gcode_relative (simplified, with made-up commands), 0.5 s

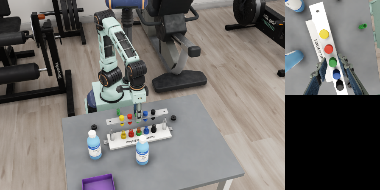R 385 73 1029, 1 0 -100, -100 1 -1, 36. Base. Camera 1325 -162 2034, -72 20 -67, 26 97 1

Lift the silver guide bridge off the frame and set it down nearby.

G91 G1 X-58.9 Y0.3 Z-55.7 A0.0 B0.0 C0.0 S27.1
